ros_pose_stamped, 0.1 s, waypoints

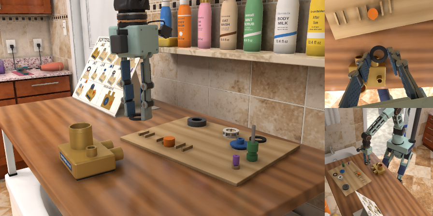R 524 -67 125, 2 -1 -100, -22 -98 0, 42. Base. Camera -39 -463 302, 83 49 -25, 50 -86 -2
pose: {position: {x: 0.5243, y: -0.0673, z: 0.1246}, orientation: {x: 0.994, y: -0.109, z: 0.010, w: 0.003}}
gripper: {position: 0.0417}
base: {forward: 0.0000, left: 0.0000, turn_left: 0.000}

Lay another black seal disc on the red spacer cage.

pose: {position: {x: 0.4909, y: -0.0074, z: 0.1300}, orientation: {x: 0.995, y: -0.104, z: 0.003, w: 0.000}}
gripper: {position: 0.0364}
base: {forward: -0.0006, left: 0.0000, turn_left: 0.000}
